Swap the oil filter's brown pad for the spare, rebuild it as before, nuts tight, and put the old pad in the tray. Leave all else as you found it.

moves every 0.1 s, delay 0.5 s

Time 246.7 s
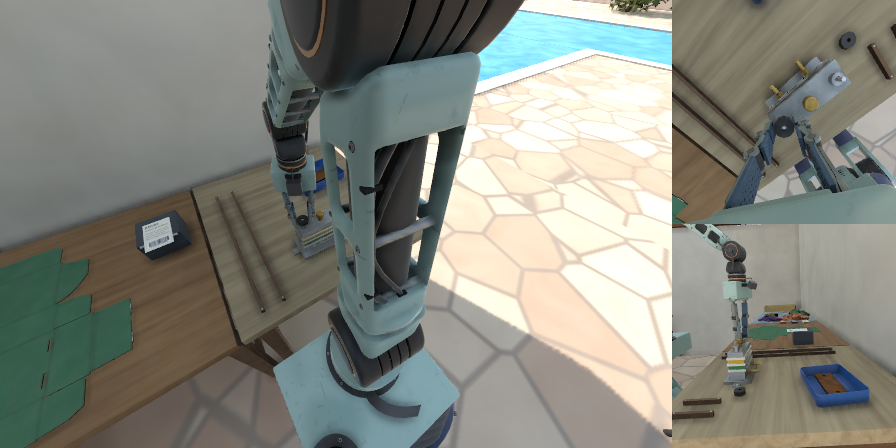C550 R473619355501600500599499512033e504500289

R501500500500559500500
R501500500500558500500
R501500500499558500500
R501500500499554500500
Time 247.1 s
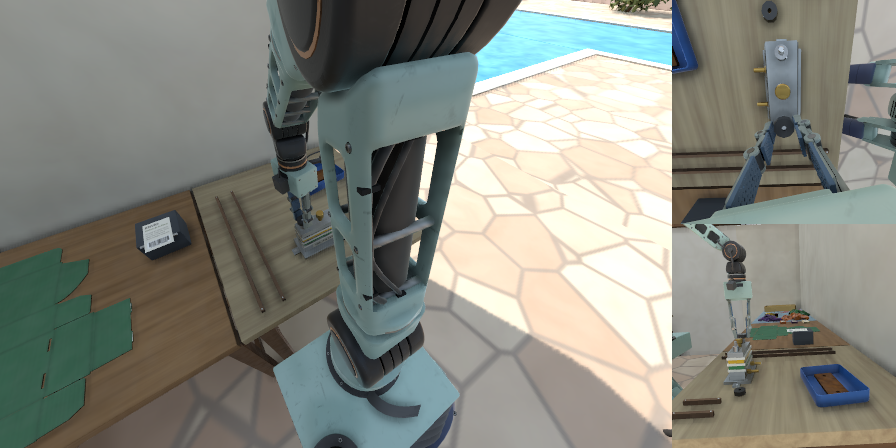C550 R473619355500600500564500423033e503500289

R501500500500534500500
hold
R501500500499502500500
hold
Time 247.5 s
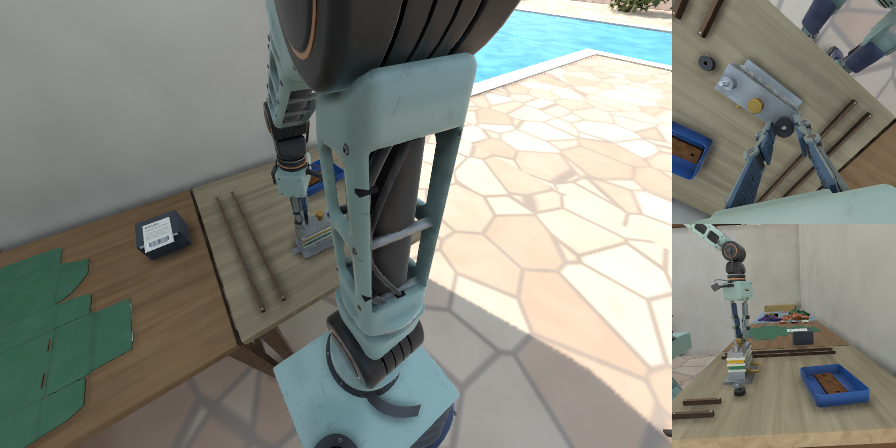C550 R473619355500600500492500400033e503500288

hold
R501500500500496500510
R501500500500490500500
R500500500499471500500
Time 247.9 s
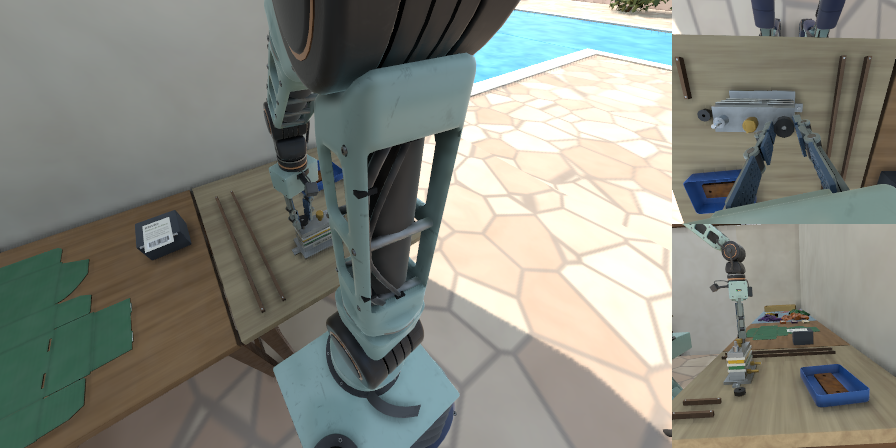C550 R473619355500600501435500424033e503500288

R499500500499452500500
R499500500500444501500
R500500500501442501500
R500500500501442500500
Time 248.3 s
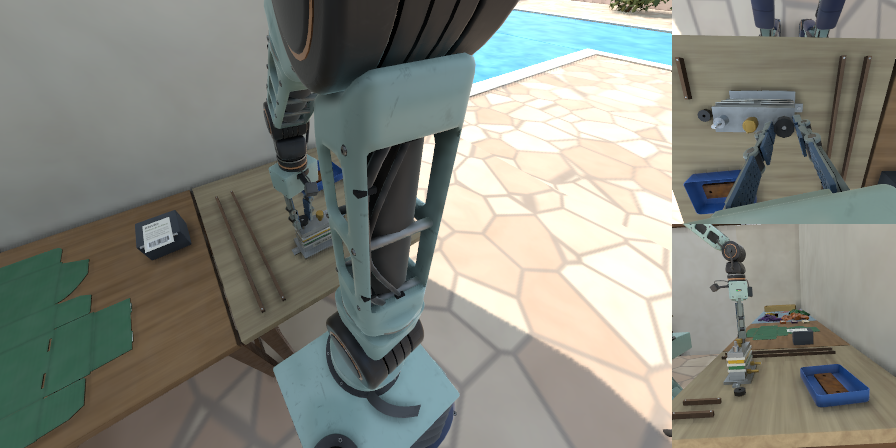C550 R474619355500600501436501423036e503500288

R500500500500443500500
R500500500500442500500
R500500500500442500500
R500500500500442500500
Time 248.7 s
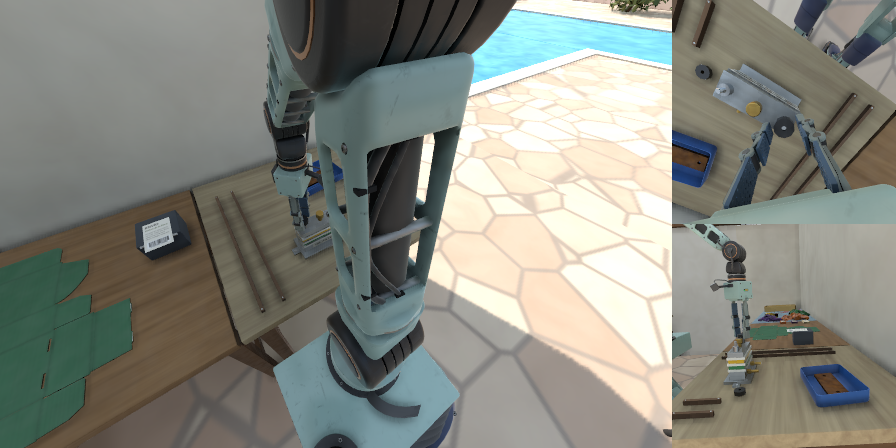C550 R474619355500600500493500400043e503500288

R500500500500442500500
R500500500500442500500
R500500500500442501500
R500500500500442501500
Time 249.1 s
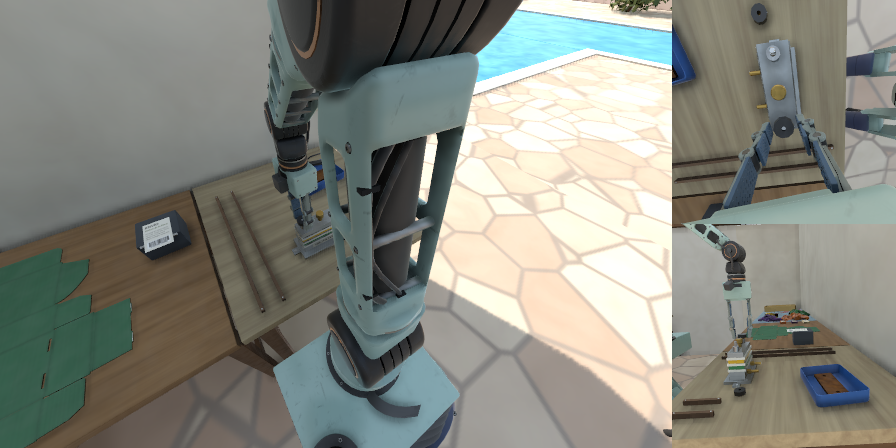C550 R473619355500600500573500432043e503500288

R500500500501442500500
R500500500501443500500
R500500500500441500500
R500500500500441500500
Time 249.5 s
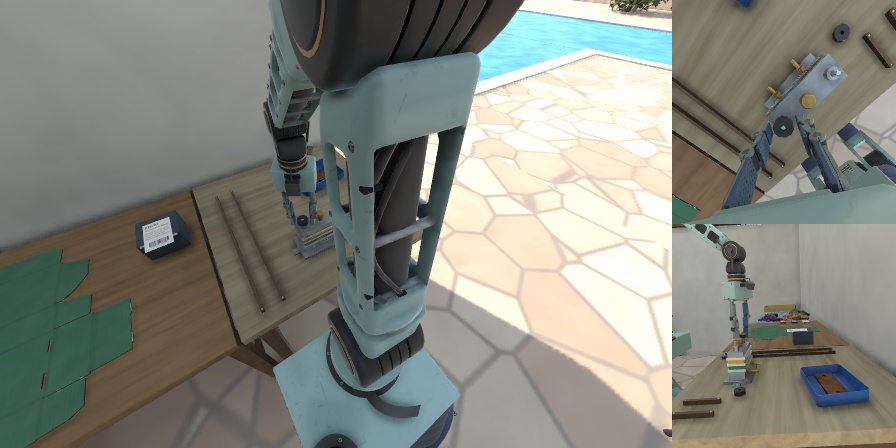C550 R473619355500600500599500513043e504500289

R500500500500442500500
R500500500500441500500
R500500500501442501500
R500500500501441501500
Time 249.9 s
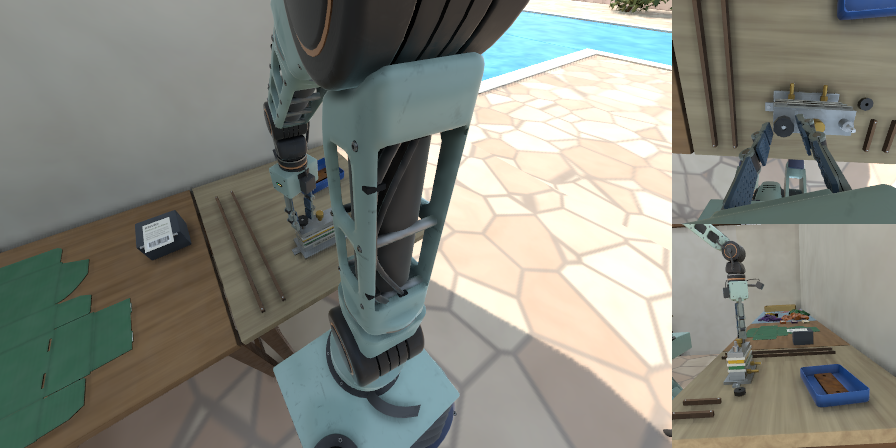C550 R474619355500600500553500585043e504500289

R500499500500443500500
R499500500500441500500
R500500500500446500500
R500500500500467500500
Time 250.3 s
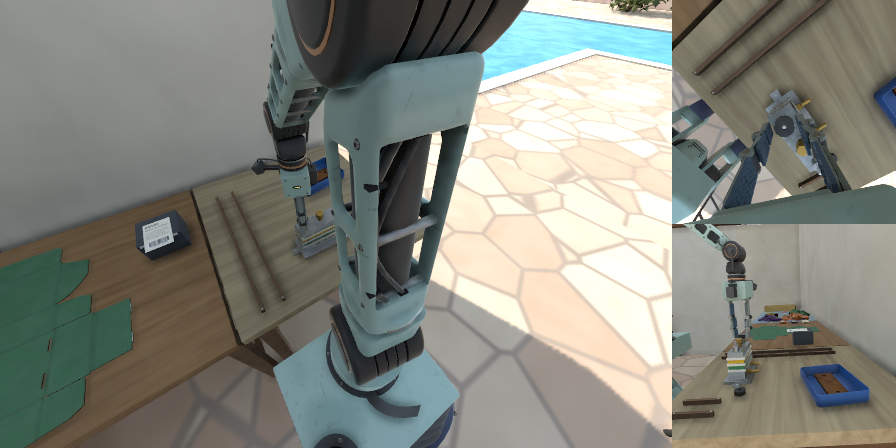C550 R473619355500600500478500598043e504500289

R500500500500489500500
hold
hold
R500500500501503500481
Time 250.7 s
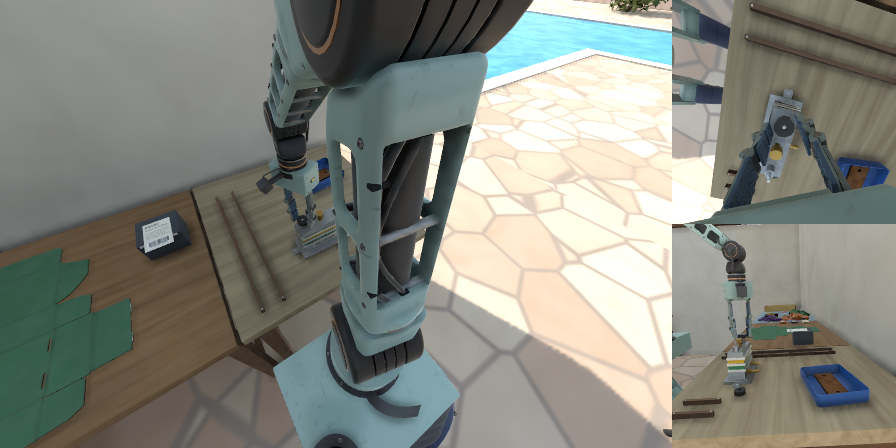C550 R473619355500600500406500534043e505500289

R500500501500509500500
R500500500500529500500
R500500500500548500500
R501500500500557500500
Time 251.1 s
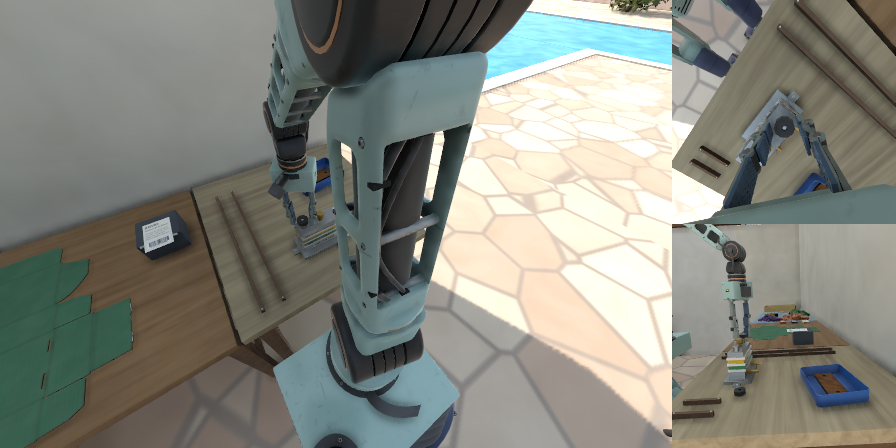C550 R473619355500600500400500505043e505500290

R501500500499558500500
R501500500499559500500
R501500500500559500490
R501500500500558499500
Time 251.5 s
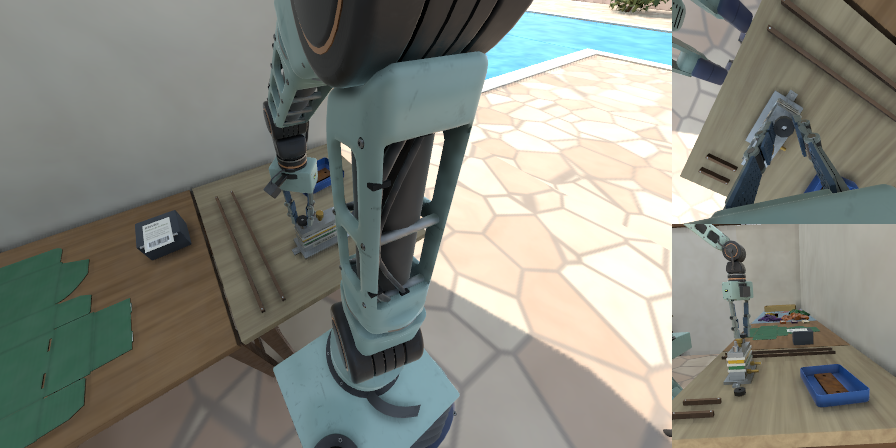C550 R473619355500600500403500525032e505500289

R501500500499557499500
R501500500499557500500
R501500500499559500500
R501500500499559500500
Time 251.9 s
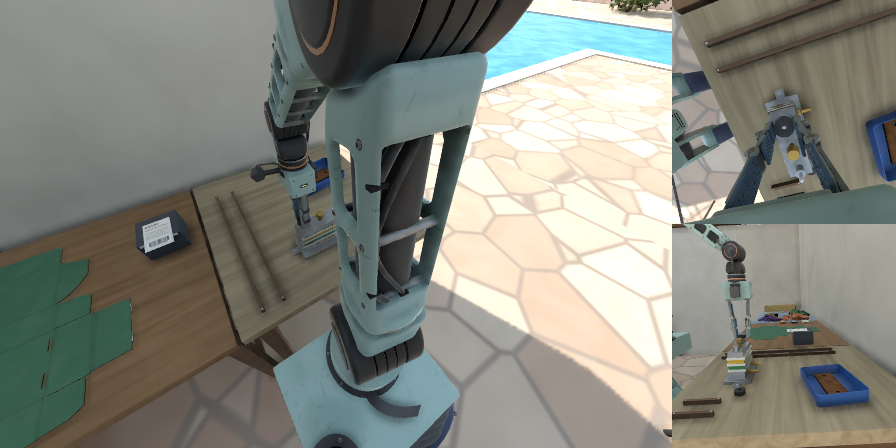C550 R473619355499600500458500591031e505500289

R501500500499558500500
R501500500499559500500
R501500500499558500500
R501500500499558500500
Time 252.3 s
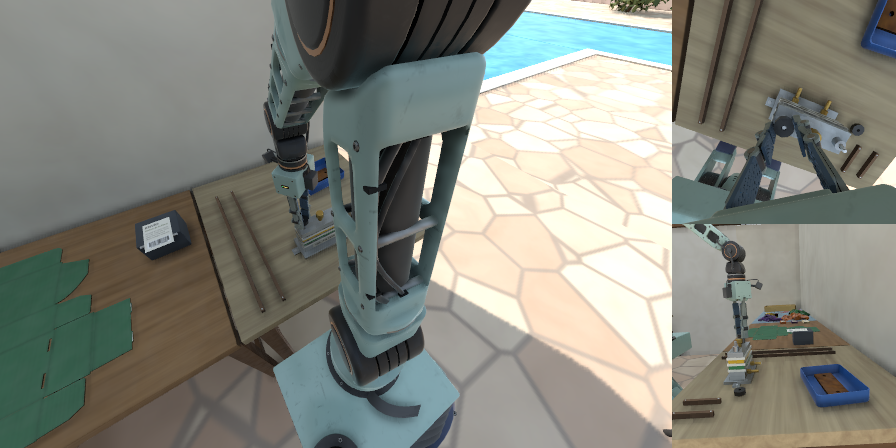C550 R473619355500600500543500590031e504500289

R501500500499559500500
R501500500499559500500
R501500500500557500500
R501500500500558500500
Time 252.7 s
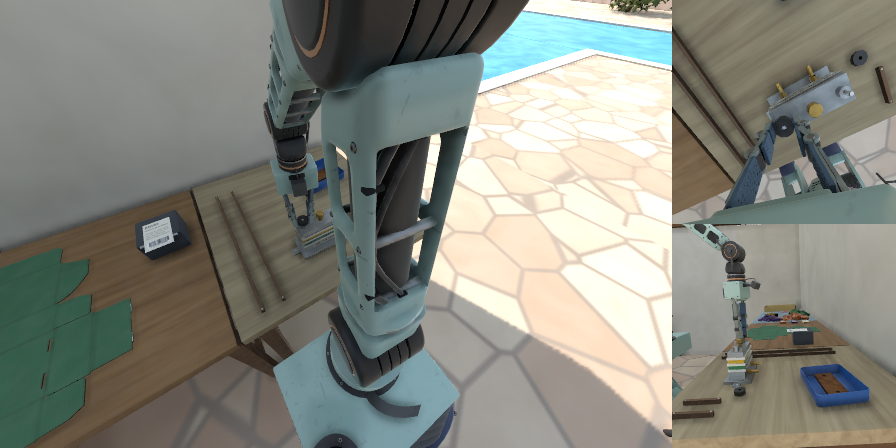C550 R473619355500600501594500534031e504500289

R501500500500559500500
R500500500499559500500
R500500500499558499500
R500500500499558499500
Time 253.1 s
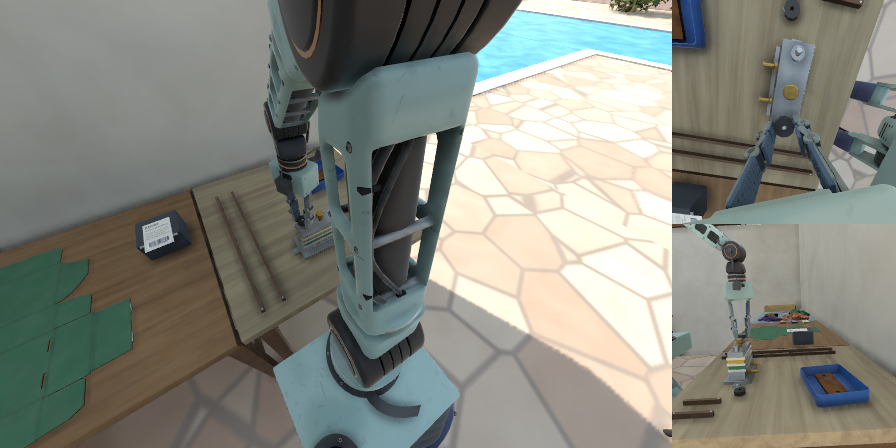C550 R473619355500600500580500439031e503500289

R500500500499555500500
R500500500499534500500
R500500500499512500500
hold
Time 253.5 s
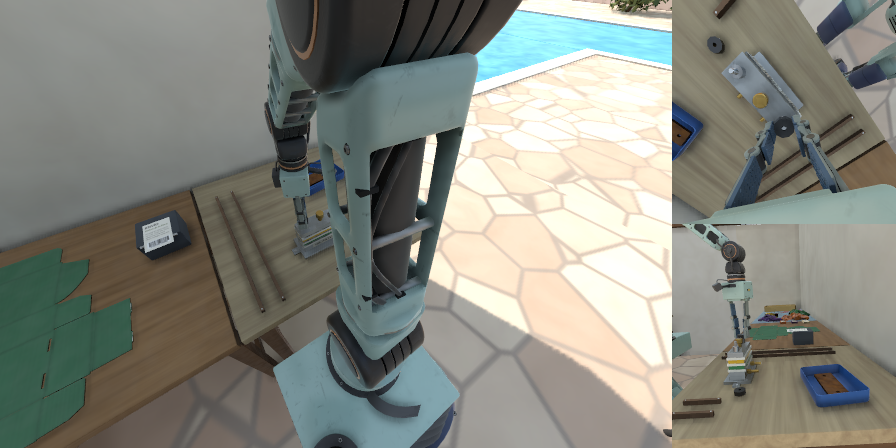C550 R473619355500600500503500400031e503500288

hold
R500500500499497500512
R500500500499491500500
R500500500499471500500
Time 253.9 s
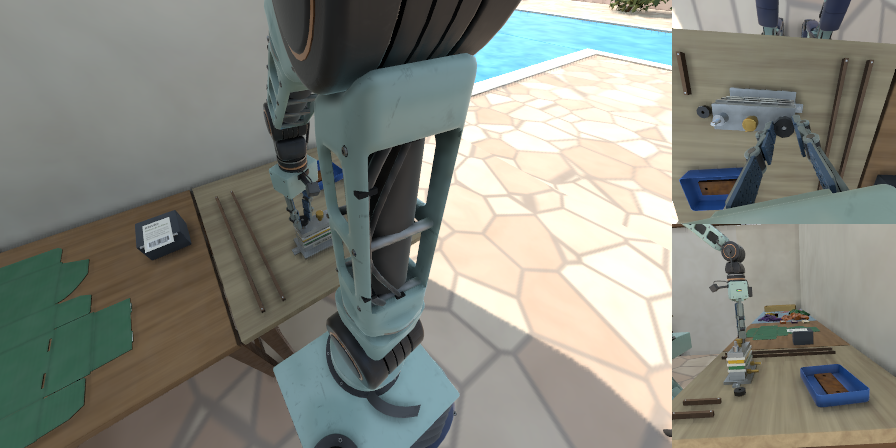C550 R473619355500600501438501421030e503500288

R500500500499452500500
R500500500500443500500
R500500500500441501500
R500500500500441501500
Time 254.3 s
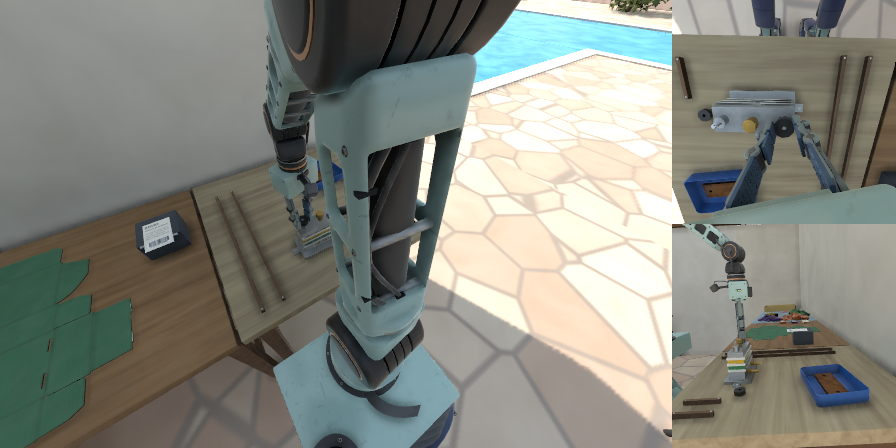C550 R473619355500600501436501423031e503500288

R500500500500442500500
R500500501501442500500
R500500500501442500500
R500500500500442500500
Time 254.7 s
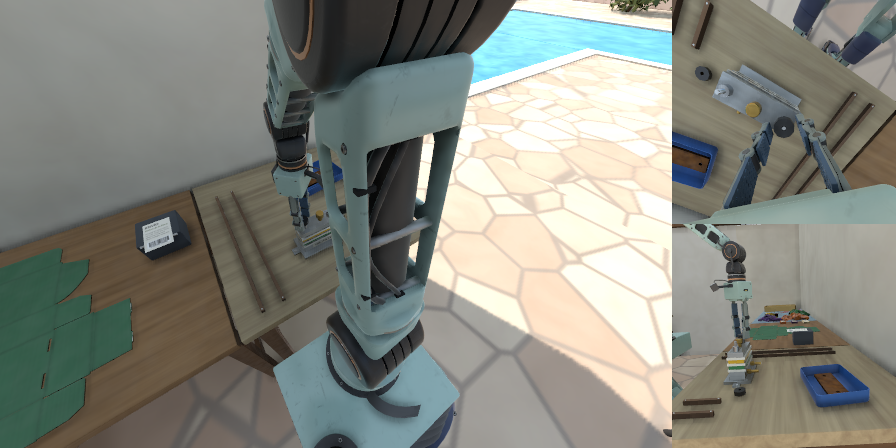C550 R473619355500600500481500402043e503500288

R500500500500443500500
R500500500500442500500
R500500500500442500500
R500500500500441500500
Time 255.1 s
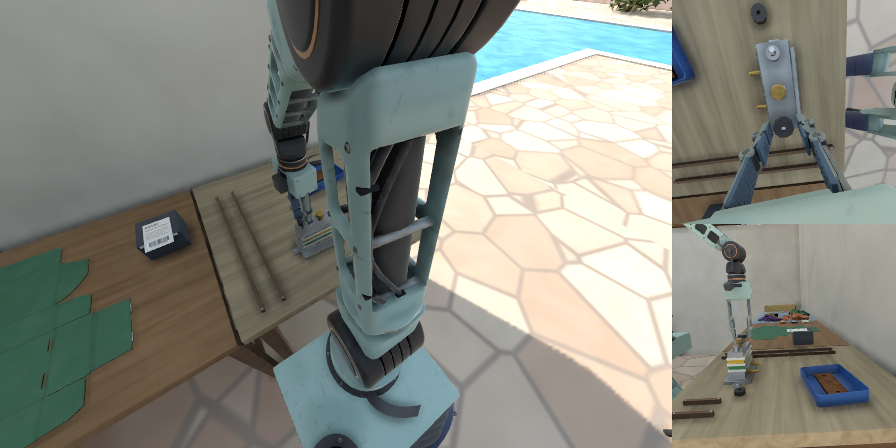C550 R473619355500600500573500432043e503500289

R500500500500441500500
R500500500500442501500
R500500500500442501500
R500500500501441500500
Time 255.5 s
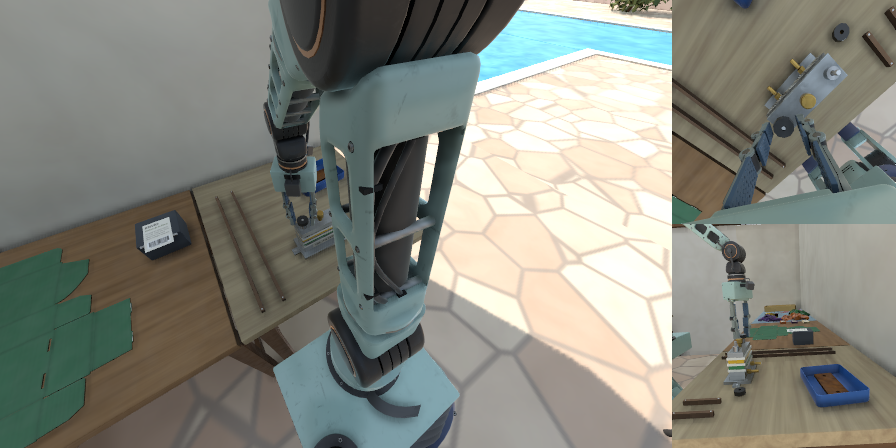C550 R473619355500600500599500512043e504500289

R500500500501442500500
R500500500500442500500
R500500500500442500500
R500500500500442500500
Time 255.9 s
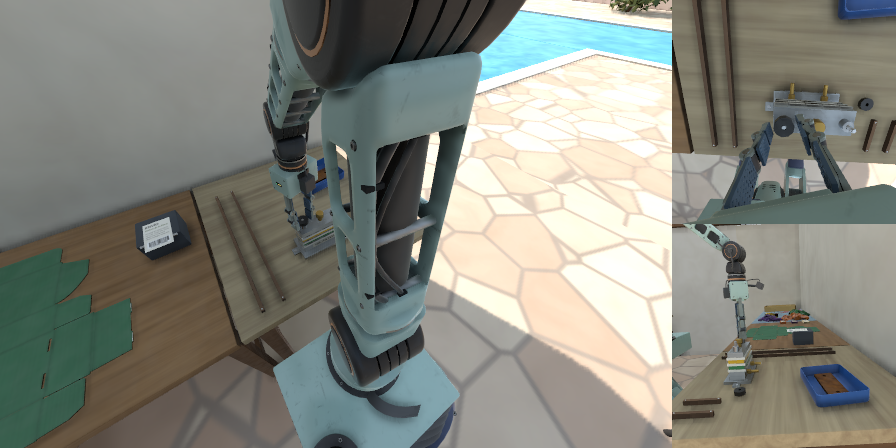C550 R473619355500600500553500585043e504500289

R500500500500442500500
R500500500501442501500
R500500500501445501500
R500500500500466500500
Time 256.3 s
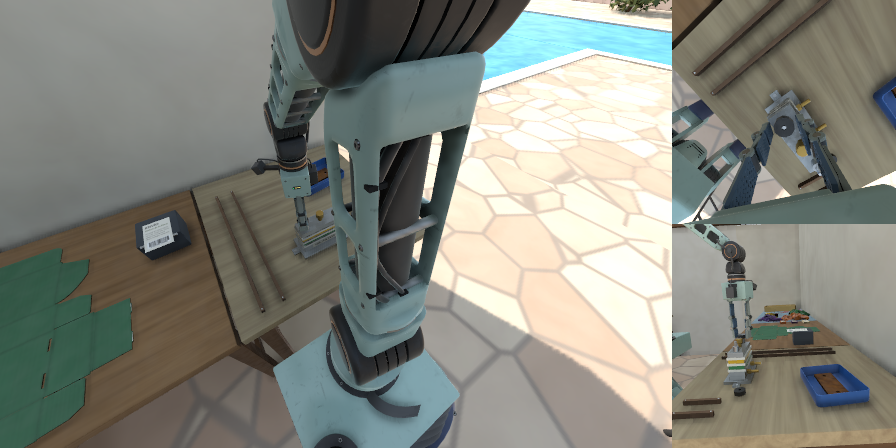C550 R473619355500600500467500595043e504500289

hold
hold
hold
R500500500500503500481
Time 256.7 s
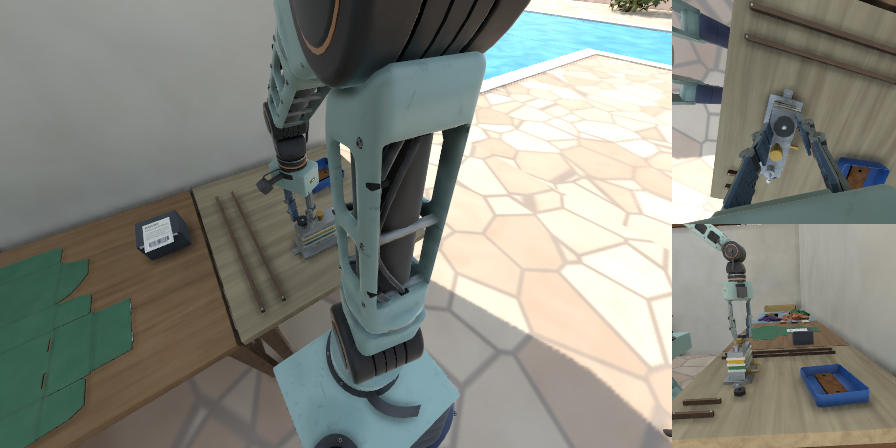C550 R473619355500600500406500534043e505500289

R500500500500509500500
R500500500500528500500
R500500500500548500500
R500500500500558500500
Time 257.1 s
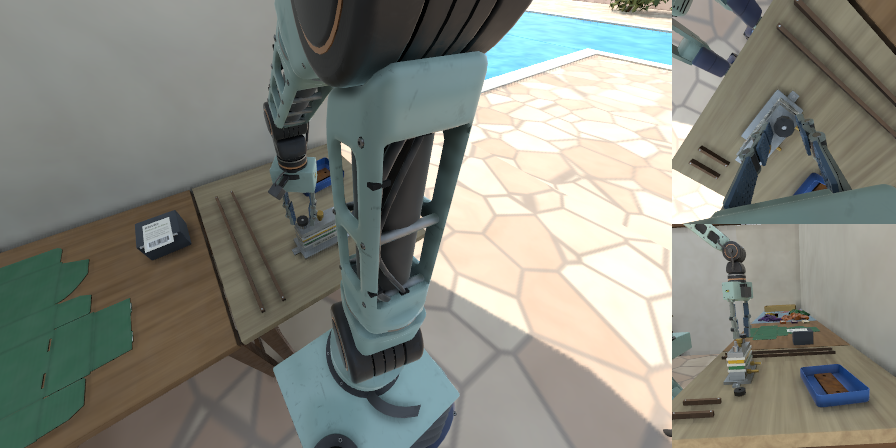C550 R473619355500600500400500505043e505500290

R500500500500559500500
R500500500499557500500
R500500500499558500500
R501500500499560500500
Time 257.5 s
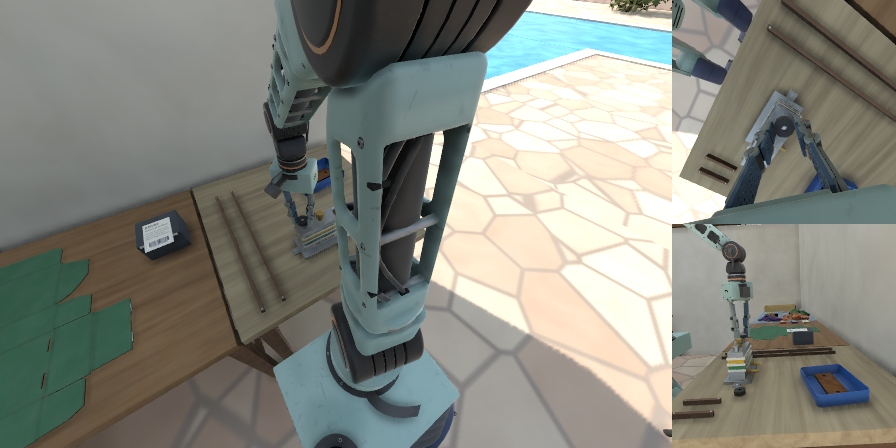C550 R473619355500600500403500525033e505500290

R501500500499558500500
R501500500499558500500
R500500500499558500500
R501500500498559500500
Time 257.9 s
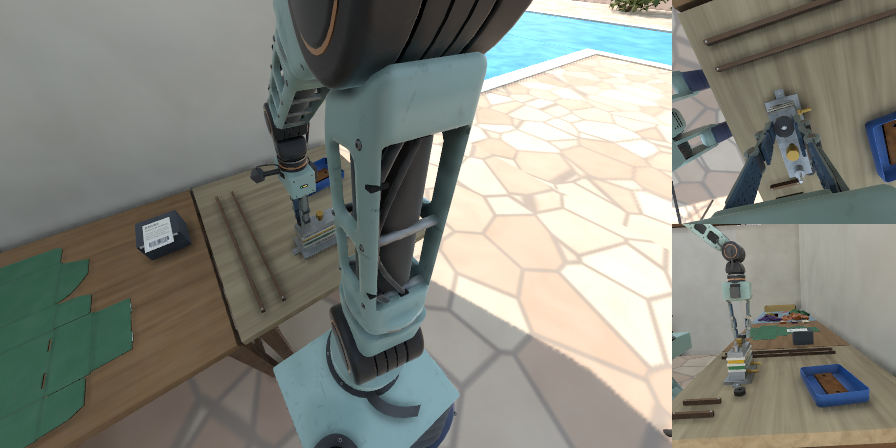C550 R473619355500600500447499585032e505500289

R501500500498558500500
R501500500499558500500
R501500500500559500500
R501500500500560500500
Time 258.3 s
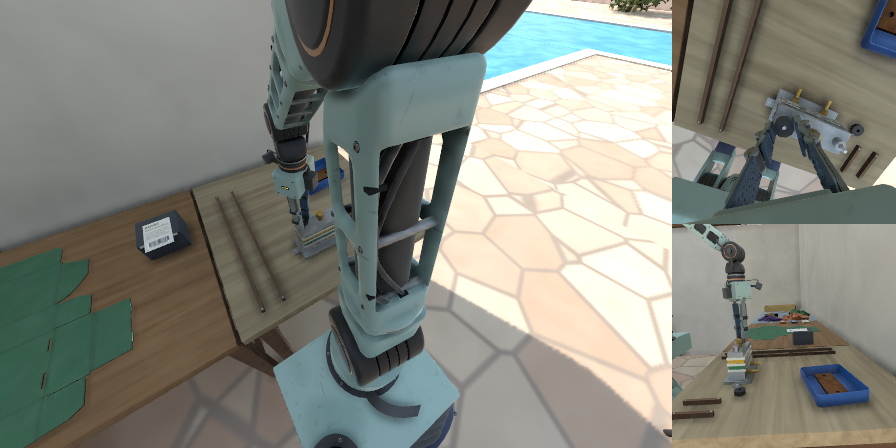C550 R473619355500600501532499595032e504500289

R501500500500556500500
R500500500500483500500
hold
hold
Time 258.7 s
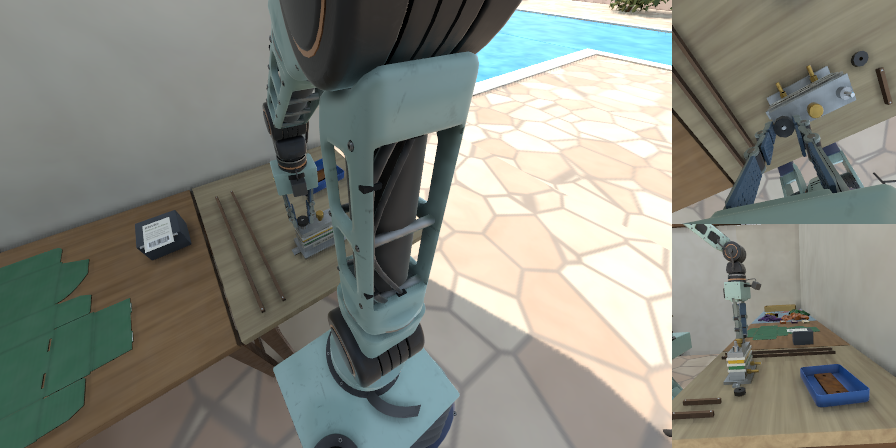C550 R473619355500600500597500525032e503500289

hold
hold
R500500500500519500490
R500500500500535500500
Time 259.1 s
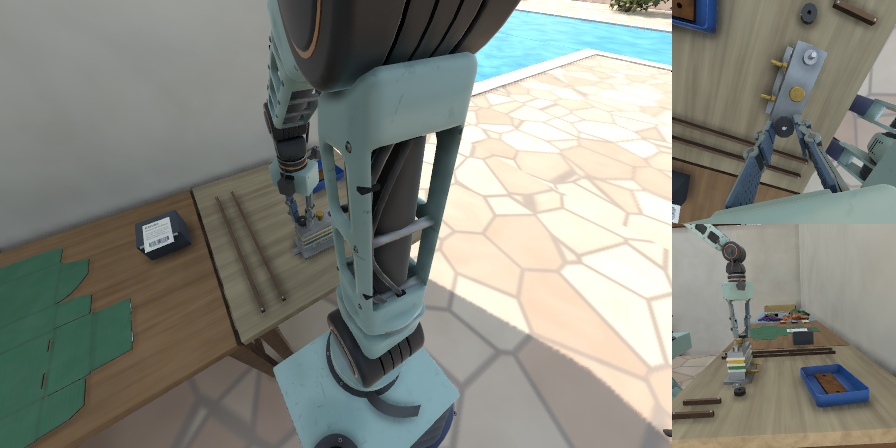C550 R473619355500600500593500464033e503500289

R500500500500529500500
R500500500500512500490
R500500500500504500490
R500500500500502500490
